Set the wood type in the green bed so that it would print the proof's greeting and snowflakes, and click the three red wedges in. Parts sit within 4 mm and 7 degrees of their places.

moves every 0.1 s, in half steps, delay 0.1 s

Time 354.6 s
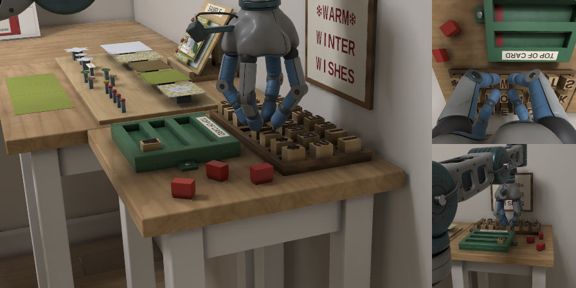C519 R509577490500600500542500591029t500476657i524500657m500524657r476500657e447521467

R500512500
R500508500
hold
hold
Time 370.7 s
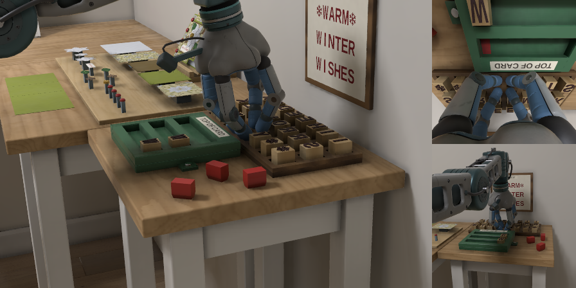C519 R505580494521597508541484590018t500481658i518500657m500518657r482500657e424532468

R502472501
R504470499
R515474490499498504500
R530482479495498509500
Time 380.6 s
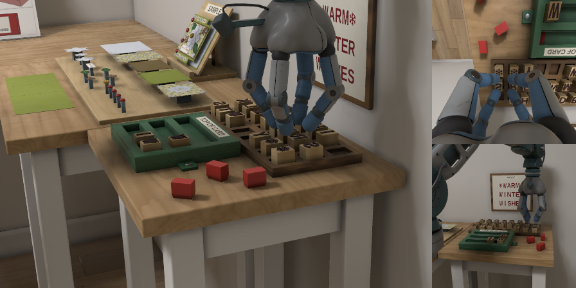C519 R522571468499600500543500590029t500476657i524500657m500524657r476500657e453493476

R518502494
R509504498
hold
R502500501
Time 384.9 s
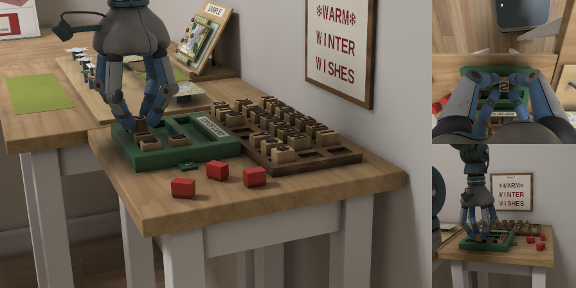C519 R463574492500600500542500591030t500476658i524500657m500525658r475500658e406466485

hold
hold
R500502500500498500500
R501506498500496500500i498500500
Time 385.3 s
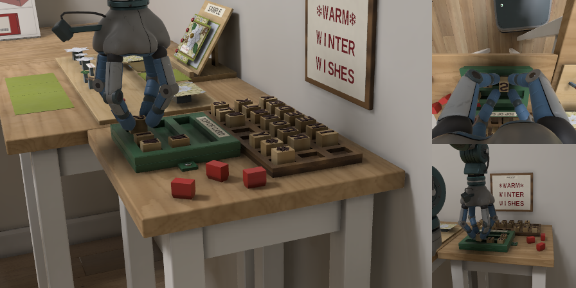C519 R463574492500600500542500591030t500476658i524500657m500525658r475500658e406466485

R501510498
R500512500
R500510500
R500506500
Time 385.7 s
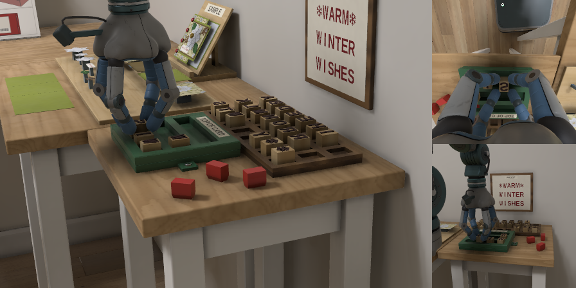C519 R463576491500600500541500591030t500476658i524500657m500525658r475500658e408466485

R500504500r502500499
hold
hold
hold
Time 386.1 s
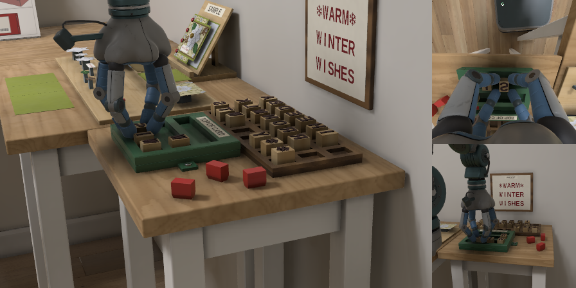C519 R463577491500600500541500591030t500476658i524500657m500525658r476500658e408466485

Rt500498499i501500499m500503499r497500499
Rt500497499i502500499m500504499
Rt500497499r497500499
Rt500498500i502500500m500501500r498500500
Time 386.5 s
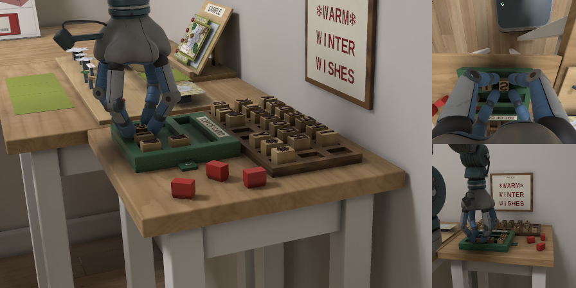C519 R463577491500600500541500591035t500473657i526500657m500528657r473500657e408466485

Rt500499501i502500501r499500501
Rt500500501
hold
hold
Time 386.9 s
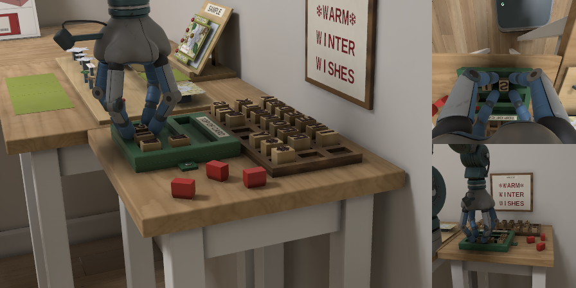C519 R463577491500600500541500591036t500472657i527500657m500528657r472500657e408466485

R500492500
R500478500
R506472500501500498500
R516474500
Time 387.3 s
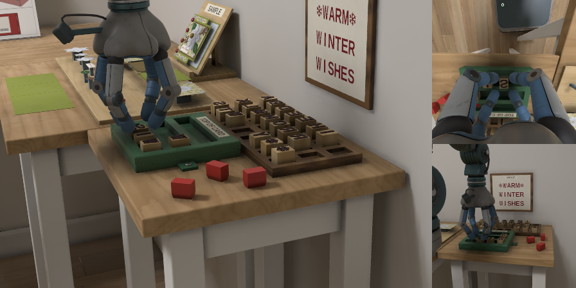C519 R463573491501600500541500591036t500473657i528500658m500527657r472500658e405466485

R536482497501500498500t500503499i495500498m500496499r505500498
R557490496t500513494i480500491m500481492r520500491
R576494495502500499500t500505498i493500497m500494498r507500497
R590498495503500497500t500513494i480500490m500480490r520500490
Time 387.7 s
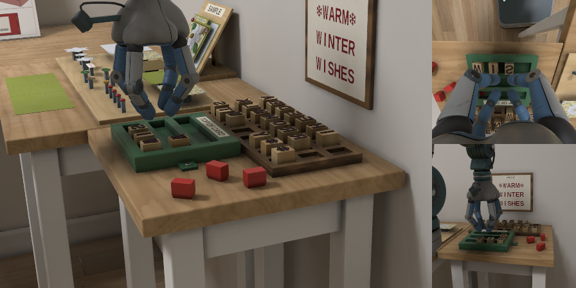C519 R475570491501600501541499591016t500481654i516500653m500516653r484500653e413467485

R597500495501502496500t500498502i502500502m500501502r498500502
R599500495501502496500t500507497i489500495m500488494r511500495
R599500495502500494500t500491505i513500507m500512506r487500507
R597500495
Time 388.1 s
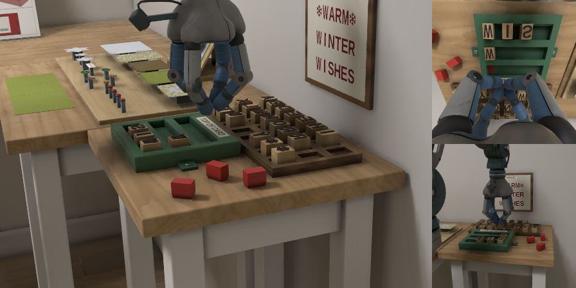C519 R496570490503600502541497591009t500484653i512500652m500512652r488500652e430473485

R597500495500502494500
R599502495
R593500494501500496500
R584500495501500496500
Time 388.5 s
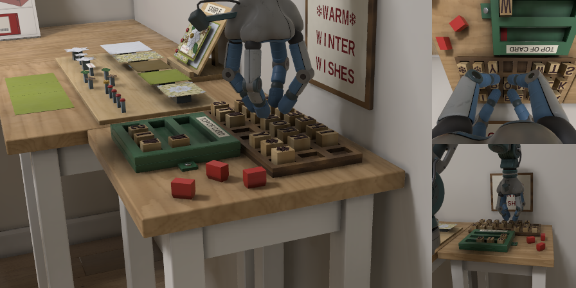C519 R517570489505600502542496591029t500476657i523500657m500524657r476500657e445483486

R569500496
R550502499501500496500
R531502500
R517502498
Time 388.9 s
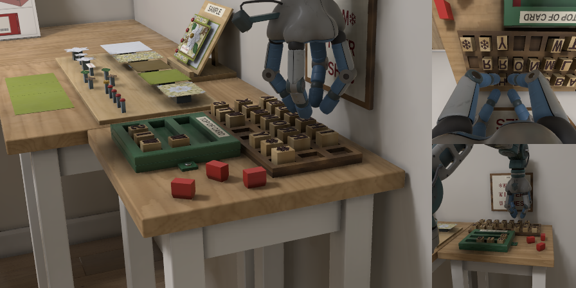C519 R529571488507600503542495591029t500476657i524500657m500524657r476500657e453493486

R508504500
R504502499
hold
R500500500
hold
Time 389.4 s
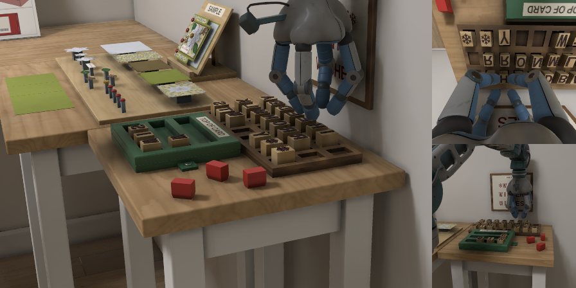C519 R530571488507600503542494591029t500476657i524500657m500524657r476500657e454494486

hold
R500514500500502500500
R500528500
R500532500500502500500
R500526500
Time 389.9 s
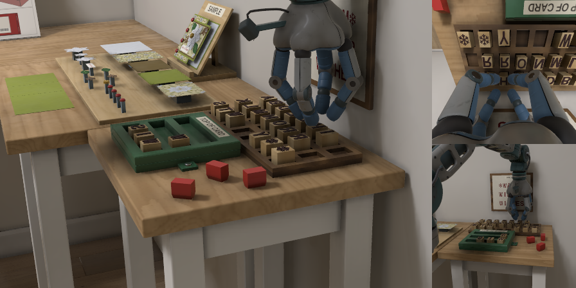C519 R530575488507600503543494590029t500476657i524500657m500524657r476500657e455495486

R500518500
R500514500
hold
hold
